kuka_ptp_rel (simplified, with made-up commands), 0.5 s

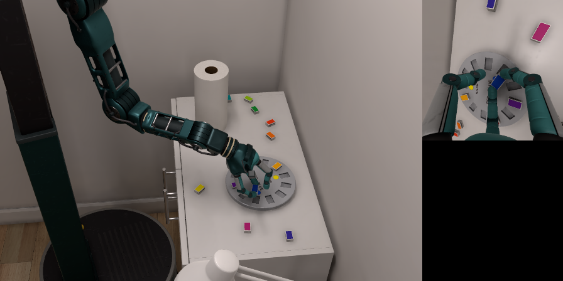R joints 49 7 89 29 -33 147, 442 -351 61, 38 -26 -89, -76 47 -46, 32, tips 0 -24 153, 21 12 153, -21 12 153. Torso joints 741. Base. Camera -79 -1288 1255, 27 67 -69, 93 -37 0

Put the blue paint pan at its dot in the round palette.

PTP_REL {A1 0.58, A2 1.61, A3 -3.28, A4 -1.28, A5 2.09, A6 2.20}
GRIP(17.4)
SET_index({index_x -1.1, index_y -1.1, index_z -0.5})
SET_middle({middle_x 0.9, middle_y -0.2, middle_z -0.6})
